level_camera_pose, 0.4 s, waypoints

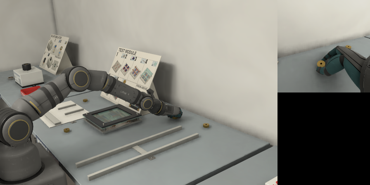R 121 552 1345, 15 71 69, 98 0 -21, 11, tips 13 23 104, 12 56 105, 5 37 55. Base. Camera 565, -2 30 95, 100 8 0
R530638586515571569598500479011t500500500i500500500m500500500 B500500500

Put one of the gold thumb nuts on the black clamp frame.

R528629586510571570599501485000t501508498i501492498m500501498
